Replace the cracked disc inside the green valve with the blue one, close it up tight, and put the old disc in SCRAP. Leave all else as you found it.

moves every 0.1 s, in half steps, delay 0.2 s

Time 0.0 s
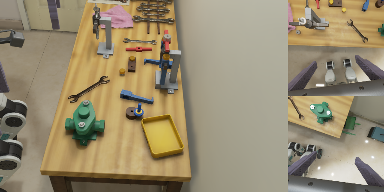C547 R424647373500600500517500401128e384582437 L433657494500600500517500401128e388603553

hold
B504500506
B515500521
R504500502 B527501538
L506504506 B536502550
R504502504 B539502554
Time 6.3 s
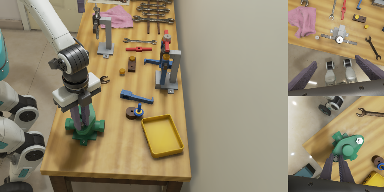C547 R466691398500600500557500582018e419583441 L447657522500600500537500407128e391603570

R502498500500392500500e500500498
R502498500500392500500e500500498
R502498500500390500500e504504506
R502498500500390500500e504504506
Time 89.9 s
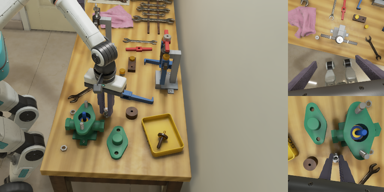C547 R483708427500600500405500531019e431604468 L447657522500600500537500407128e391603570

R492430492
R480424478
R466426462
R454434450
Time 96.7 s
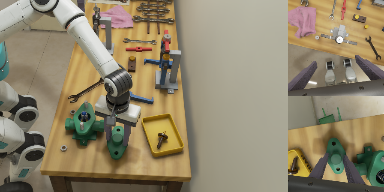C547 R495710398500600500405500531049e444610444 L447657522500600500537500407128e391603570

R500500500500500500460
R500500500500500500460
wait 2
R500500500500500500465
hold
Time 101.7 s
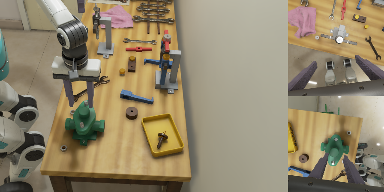C547 R463681415500600500400500496049e412586463 L447657522500600500537500407128e391603570

R464532546500464500500e456480498
R468552540500464500500e476486488
R478570530502464500500e500486470
R486576520502464500500e522492464
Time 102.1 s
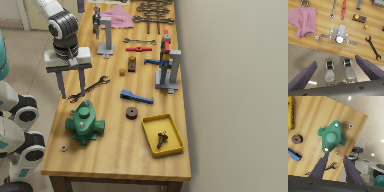C547 R456685424500600499404500472049e403582464 L447657522500600500537500407128e391603570

R492570512500464500500
R496558506500466500500
R498540502500470500500e530508488
R498524500500474500500e520510504
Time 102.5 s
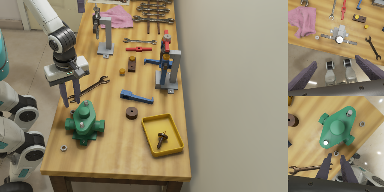C547 R453701428500600500415500447029e406581457 L447657522500600500537500407128e391603570

R500512500500484500500e510508506
hold
hold
hold
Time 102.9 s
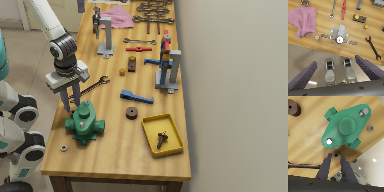C547 R453706428500600500425500434029e411582456 L447657522500600500537500407128e391603570

R500508500500540500500
R500516500500578500500
R500522500500596500500
R500524500500600500500
R500524500500592500500e520524524
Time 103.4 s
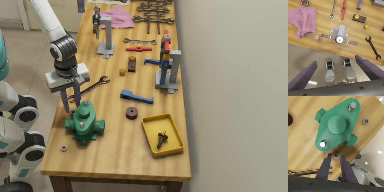C547 R453708428500600500406500467029e414587462 L447657522500600500537500407128e391603570

R500520500500578500471e516516510
R500510500500546500500
R500502500500516500500
R500500500
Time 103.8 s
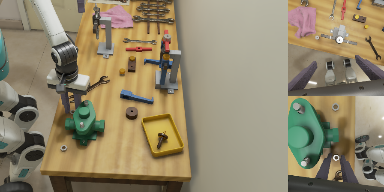C547 R453713428500600500405500530029e417591466 L447657522500600500537500407128e391603570

hold
hold
hold
hold
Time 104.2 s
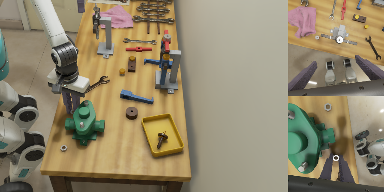C547 R453713428500600500405500532018e417591466 L447657522500600500537500407128e391603570

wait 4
R498488498500488500500
R498472498500476500500
R500448500500468500500
R504428500500464500500e448466490
R510416496500462500500
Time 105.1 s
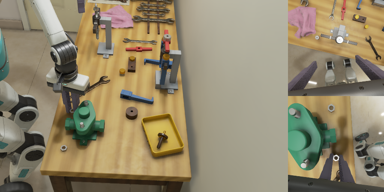C547 R453710428500600500403500524018e415589465 L447657522500600500537500407128e391603570

R518414490500462500500
R534424482500462502500
R544442478500462502500
R548468476500462500500
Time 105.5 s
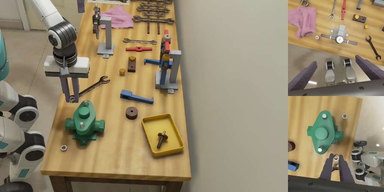C547 R455692427501600500400501495018e404582463 L447657522500600500537500407128e391603570

R546490478500462500500
R532508486500466500500
R514516494500472498500
R504510498500484498500
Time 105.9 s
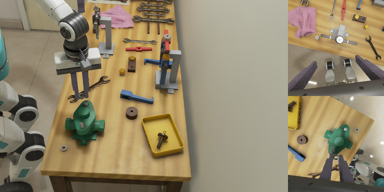C547 R466684422499600500407499464018e409581453 L447657522500600500537500407128e391603570

hold
hold
hold
R500506502
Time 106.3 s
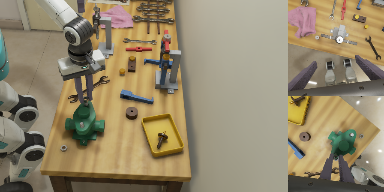C547 R467686421500600500411500454018e410580452 L447657522500600500537500407128e391603570

R500510502
R500514500
R498514500
R498512500
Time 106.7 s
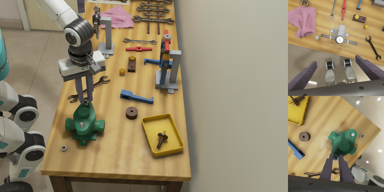C547 R467688421500600500411500454018e411581451 L447657522500600500537500407128e391603570

R500510500
hold
R500502500
hold
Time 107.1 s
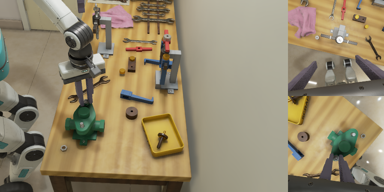C547 R467690422500600500411500454018e411581451 L447657522500600500537500407128e391603570

hold
R500502500500546500500
R500504500500592500500
R500504500498610500500
R500504500500612500500
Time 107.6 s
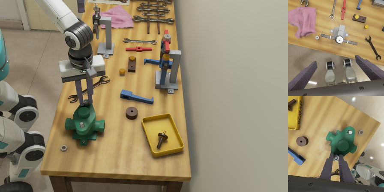C547 R467690422500600500401500486018e413583456 L447657522500600500537500407128e391603570

R498502500500610500500
R498502500500610502500e510522530
R498502500500612502500e506508508
R498504500500612500500e500500500
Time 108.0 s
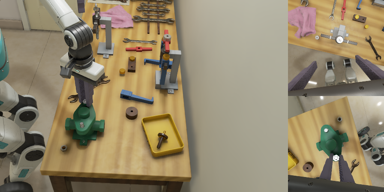C547 R467690422500600500423500564018e415589465 L447657522500600500537500407128e391603570

R498504500500610500500e502500500
R498504500500610502500e502500498
R498504500500610502500e500498496
R498502500500610500500e500502500
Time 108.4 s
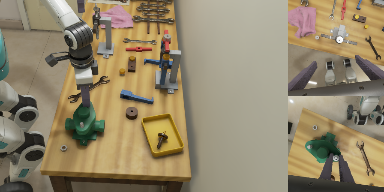C547 R467690421500600500497500600018e415589465 L447657522500600500537500407128e391603570

R498502502500610500500e502502502
R498502502502610500500e502502502
R498502502502608500500e502502500
R498502502500608500500e500500498
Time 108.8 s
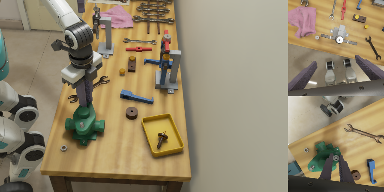C547 R467690421500600500572500569018e415589465 L447657522500600500537500407128e391603570

R498502502500610500500e500498498
R498502502502610500500e502498496
R498502502502610500500e502502502
R500502502502610500500e502502500
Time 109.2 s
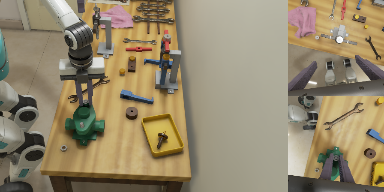C547 R467690421500600499600500504018e415589465 L447657522500600500537500407128e391603570

R500502502500610500500e500498494
R500502502500610500500e500498496
R500502502502610500500e500500498
R500502502502602500510e500496494
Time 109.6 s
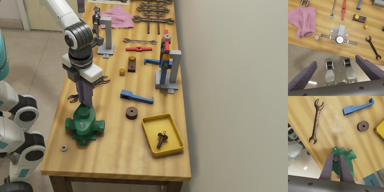C547 R467690421500600500562500422018e415589465 L447657522500600500537500407128e391603570

R500502502500564500509e498494492
hold
hold
hold
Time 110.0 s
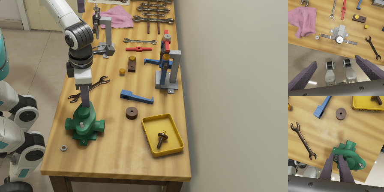C547 R466690421500600499518500402026e415589465 L447657522500600500537500407128e391603570

hold
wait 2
R500500500500456500500
R500500500500412500500e490474462
R500500498502396500500
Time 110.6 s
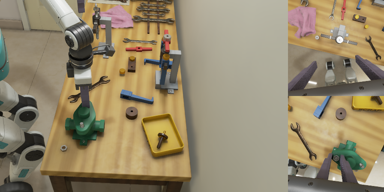C547 R467690422500600500531500405027e415588463 L447657522500600500537500407128e391603570

R500500500502394500500
R502500500500394498500e494490484
R500500500500394498500e496498496
R500500500498394500500e498498496
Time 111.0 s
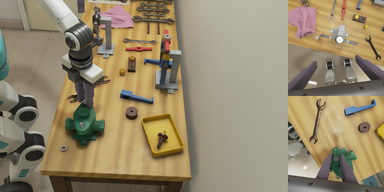C547 R467690421500600500590500456027e413583455 L447657521500600500537500407128e391603570

R500500500500394500500e500498498
R500500500500396500500e500500500
R500500500500396500500e500500502
R500500500500394500500e500500502
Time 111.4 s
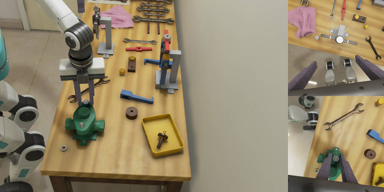C547 R467690421500600500597500525027e413583455 L447657522500600500537500407128e391603570

R500500500500394500500e500502502
R500500500500394500500e500502502
R502498500500394500500e500500502
R500500500500394500500e500500502
